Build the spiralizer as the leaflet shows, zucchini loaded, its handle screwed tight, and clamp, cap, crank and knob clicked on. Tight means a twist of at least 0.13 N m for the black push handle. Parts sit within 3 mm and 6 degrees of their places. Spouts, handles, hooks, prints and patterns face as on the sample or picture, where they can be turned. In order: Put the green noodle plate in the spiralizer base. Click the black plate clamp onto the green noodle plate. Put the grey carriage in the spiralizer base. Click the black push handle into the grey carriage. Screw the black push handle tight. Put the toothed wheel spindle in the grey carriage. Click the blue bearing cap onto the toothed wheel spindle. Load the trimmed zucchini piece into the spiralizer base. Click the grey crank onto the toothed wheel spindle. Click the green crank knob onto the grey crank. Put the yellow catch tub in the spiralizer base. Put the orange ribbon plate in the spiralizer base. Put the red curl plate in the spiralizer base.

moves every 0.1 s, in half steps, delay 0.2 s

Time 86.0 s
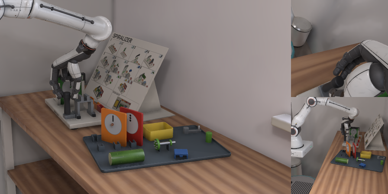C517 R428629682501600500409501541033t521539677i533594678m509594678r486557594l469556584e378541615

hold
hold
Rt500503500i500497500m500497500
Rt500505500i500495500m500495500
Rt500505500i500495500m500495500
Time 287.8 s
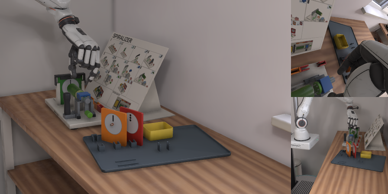C517 R441612694491599488592504460032t521529676i522604678m509562605r486557594l470556585e365511627

R486500523508464499500
R486502523508466499500
R486504523510466498500
R486504523510464498500
R485506521508464499500
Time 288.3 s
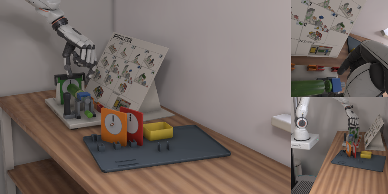C517 R438613701496600491600504494032t521529676i522604678m509562605r486557594l470556585e360508621

R486508523510466498500
R488512522510466498500
R488516522510464498500
R487520520508466499500
R488528514508472499500
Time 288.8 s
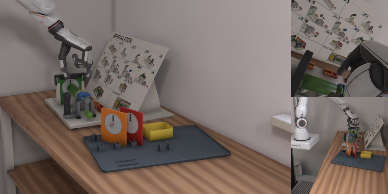C517 R434617709500600497596501529032t521529676i522604678m509562605r486557594l470556585e358507616

R493532509506480499500
R497520505
R500506500
R499498496502500500500
hold
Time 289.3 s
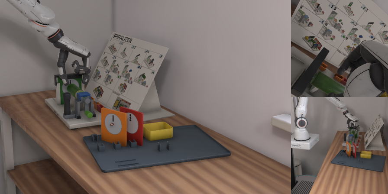C517 R432623712501600500590499544032t521529676i522604678m509562605r486557594l470556585e359507617

R502498498
R502502498
R502512498
R500524498
R500530498
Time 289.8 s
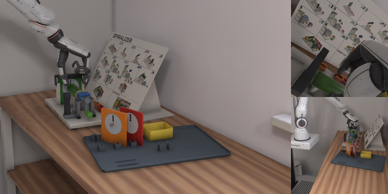C517 R432624712501600500590499544032t521529676i522604678m509562605r486557594l470556585e359507617

R499530496t500502500i500497500
R499528496t500505500i500495500
R499526496i500495500
R500512498t500504500i500495500
R502502498t500503500i499495500
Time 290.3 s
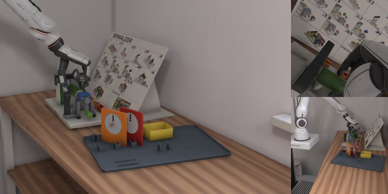C517 R432632712501600500590499544027t521533676i522600678m509562605r486557594l470556585e361508620

Rt500503500i499495500
R500498498t500499500i500498500
Rt501503499i501496499r500500499l500500499
Rt501508499i501492498m500500496r500500496l500500496
Rt501511498i501489497l501500496
Rm500500495r500500496l501501496
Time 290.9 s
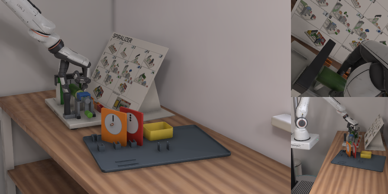C517 R432633712501600500590499544021t522536676i522595678m509562604r486557593l470556583e361509621

Rt500511498i501489498m500500495r500500496l501501496
Rr500500496
Rm500500496r500501496l500501497
Rm500500496r499501496l500501497
hold
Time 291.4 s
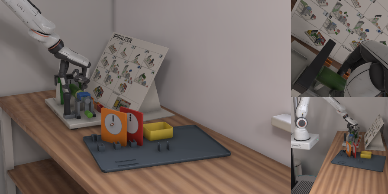C517 R432633712501600500590499544019t521537676i521594678m509562596r487557586l470557577e361509621

Rm500500496r499501496l500501497
hold
R502498498m500501497r500502497l500501498
hold
Rm500502498r500502499
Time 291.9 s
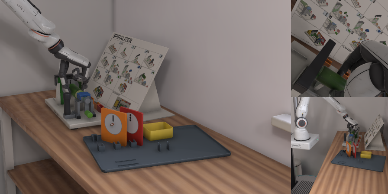C517 R433633712501600500590499544020t521537676i521594678m510562591r486558581l469559573e361509621

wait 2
R501496496
R501496494t500508498i501492498r500501499
Rt500503499i500497499
Rt500499500i500501500r500499500
Rt500499500i500501500r500499500
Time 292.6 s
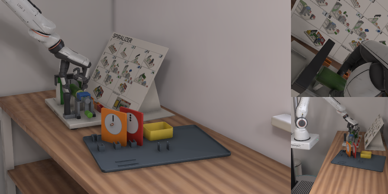C517 R433633712501600500590499544021t521536676i521594678m510564589r486561580l469559573e361509621

Rt500498500i500502500
Rt500498500i500502500
Rt500496500i500504500
Rt500497500i500504500m500499502r500500502l500499501
Rt500499500m500499508r500499506l501498505
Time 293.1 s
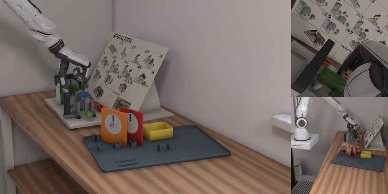C517 R433633712501600500590499544027t521533677i521598678m510564589r486560580l469559573e361509621

Rm500497510r500499505l500498504
Rm499498510r500498509l501498508
R500486498m499500503
R500472498m500500503r500499506l501499506
R500464498m500500503
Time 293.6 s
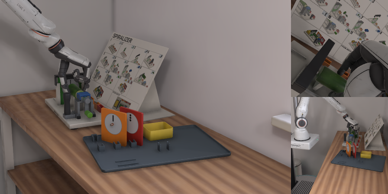C517 R433632712501600500590499544028t521532676i521601678m509561600r486557589l469556580e361509621

R500468498m500500503r499500502
R499482496m500501503
Rr500500501
R500498498m500501502
hold
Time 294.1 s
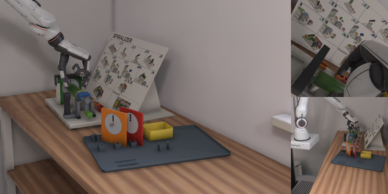C517 R433626712501600500590499544028t521532676i521601678m509562604r486557594l470556584e359508617

hold
Rt500495501i501506501m499500506
Rt500481503i501520503m498503528
Rt501469502i505534501m497532559
Rt501466499i510535498m498577562
Rt501472496i507521497m500572537
Ri507511497m503550509
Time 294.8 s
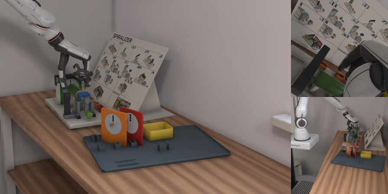C517 R433626712501600500590499544062t521512679i523624681m507568641r486557594l470556584e359508618

Rt500493498m503520500
hold
R503496495t500503501i501501500m500496500
R514484487t500509501i500495499m500488500
R530472477t500511501i500492499m500488500
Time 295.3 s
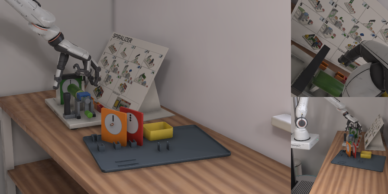C517 R433626712501600500590499544136t522485675i534643679m509648678r486557594l470556584e359508617

R552474461t500512500i500492499m500495500
R568482448t499504500i500497500m500495500
R579488440m500499500
R581492440502502500500t500504500i500497500m500497500r500500499l500500499
R579500440t500502500i500499500r499500500l501500500
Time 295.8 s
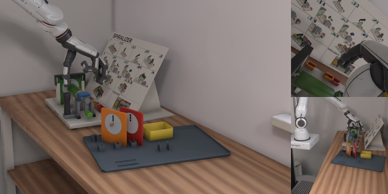C517 R446621702501600500590499544114t521498677i533634678m509634678r486557594l470556584e360507613

R579502438t500502500m500498500
R579504440i501500500r500500501l500500501
R579506440i500499500
R579508440498502498500
R581508438
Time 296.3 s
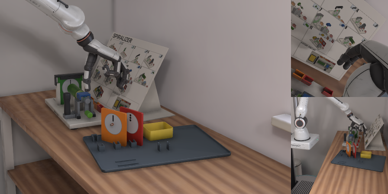C517 R465621687500600501590499544110t521501677i534633678m509632678r486557594l470556585e366508613

R579512438
R577514440500502498500
R579516440
R577518440
R575520441
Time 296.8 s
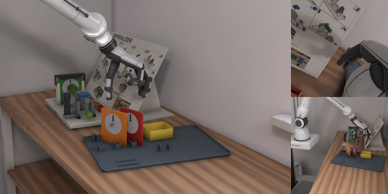C517 R487625670500600500590500543110t521501677i534632678m509632678r486557594l470556585e378511613

R573524443
R568528446500502498500
R559532453
R541532467499502496500
R523528482
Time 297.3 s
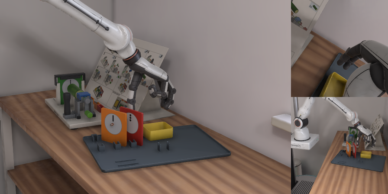C517 R508631654499600500591501542110t521501677i534632678m509632678r486557594l470556585e393518612

R509516492
R502504498
hold
hold
hold
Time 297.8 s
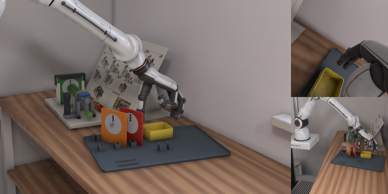C517 R515637649500600500591500541110t521501677i534632678m509632678r486557594l470556585e399522611

hold
R498498500
R496498503
hold
hold
hold
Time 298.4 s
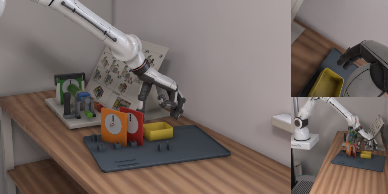C517 R515637650501600500591500541110t521501677i534632678m509632678r486557594l470556585e399522611

R498520498
R498540498
R498548498
R498540498t500502500i500498500m500497500
R498526498t500504500i500496500m500495500
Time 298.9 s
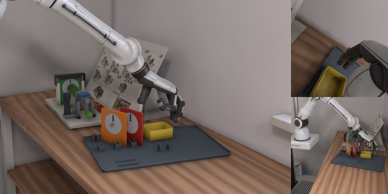C517 R515643650501600499591500541110t521501677i534632678m509632678r486557594l470556585e402524612

R498512500t500504500i500496500m500495500
Rt500504500i500496500m500495500
Rt500504500i500496500m500495500
Rt500504500i500496500m500495500
Rt500504500i500496500m500495500
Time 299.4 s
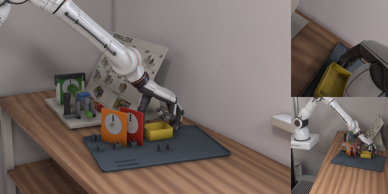C517 R515648650501600500591500541099t521506677i533627678m509625678r486557594l470556585e404526613

Rt500499500i500496500m500500499
Ri500496500m500501500
Rt500504500i500501500m500498500r500500499l501500499
Rt500510500i500499500m500496500r500501497l501500497
Rt501514500i500497500m500494499r500500496l501500496
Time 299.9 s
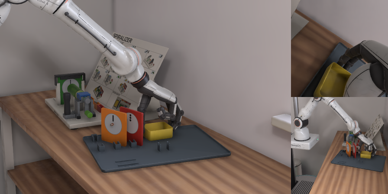C517 R514648650501600500591500541095t521507677i534622678m509623678r486557594l470556585e404525613

Rt501511500i500495500r500500496l501501496
Rt500512500i500494500m500492499r500500496l501501496
Rr500500496l501501496
R498494498r500501496l500501497
R498474498r500501496l500501497
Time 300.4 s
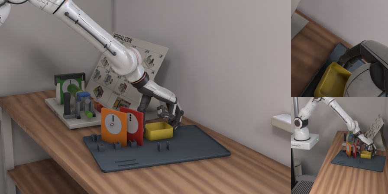C517 R514648650501600500591500541092t522509677i534622678m509622678r486557588l470557579e404525613

R500452498r500501496l500501497
R504438499502500500500
R506436499502502502500r499501497l500501497
R502426510508508509500
R492420522513516516500r499502498l500501498
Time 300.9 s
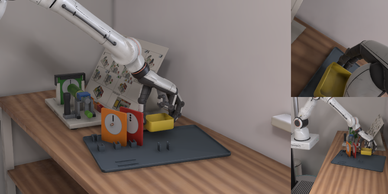C517 R515637650501600501591499541092t521509677i534622678m509622678r486558582l470558574e399522611

R472432535516518522500
R453446547517520526500
R440458553515520528500t501512500r500502499
R434466554513518528500
R432470552511518531500
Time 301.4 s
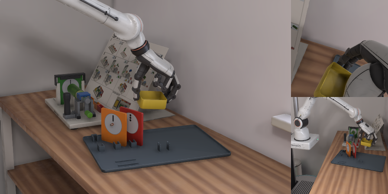C517 R505620661482597516596513525092t521509677i534622678m509622678r486560580l469559572e393518612

R431472550509520531500
R431474550507522531500
R431476548507522529500
R433476546505522530500
R433476546501522530500
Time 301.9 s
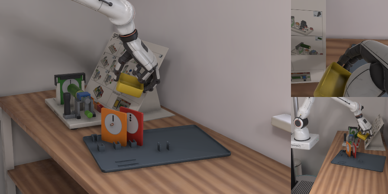C517 R488613675464588530593535509092t522509677i534622678m509622678r486561579l469559572e388516614

R435480546499522531500
R438482541499522529500
R438480541497522529500
R438480541495524527500
R442482538492524526500
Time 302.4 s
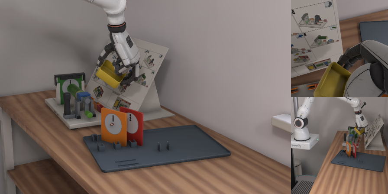C517 R468606689449575542579560487092t522509677i534622678m509622678r486561579l469559572e383514617

R441484536492524526500
R445486536492526524500
R447486533490526524500
R449486533488526522500
R451488533485526521500
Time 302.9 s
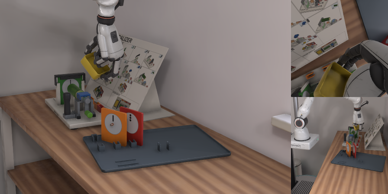C517 R455602699446568550560573466092t522509677i534622678m509622678r486561579l469559572e381514620

R450488531485526519500
R452490530485526519500
R454490528485526517500
R456492528482526515500
R458492527482526515500
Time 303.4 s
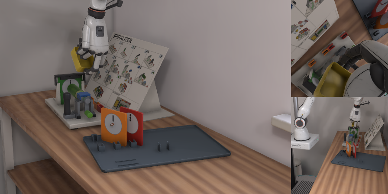C517 R442599709448566555534574442092t522509677i534622678m509622678r486561579l469559572e380515625

R458492527482528513500
R460492527482528511500
R462492527479526510500
R464494524479526510500
R464496526481528507500
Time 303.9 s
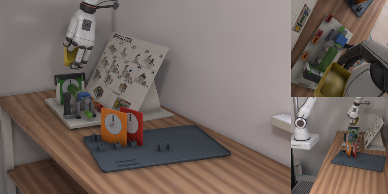C517 R431597718457571556504563423092t522509677i534622678m509622678r486561579l469559572e380518633

R466496524481528505500
R466496524481528505500
R466496526481528505500
R468498526478528504500
R468498526478528502500
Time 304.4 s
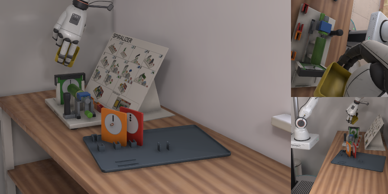C517 R423596725468579552480548415092t522509677i534622678m509622678r486561579l469559572e381521639

R468500526480530501500
R470502525482530501500
R472502525482528499500
R472506527482528499500
R472510529482530499500
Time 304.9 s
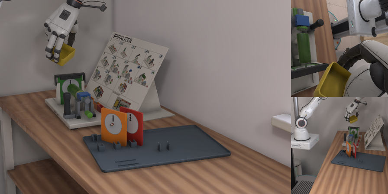C517 R415598733482590541453528417092t522509677i534622678m509622678r486561579l469559572e381528650

R474514529482530499500
R476516528481530497500
R479524530481530497500
R483532529483530497500
R490546526483530497500
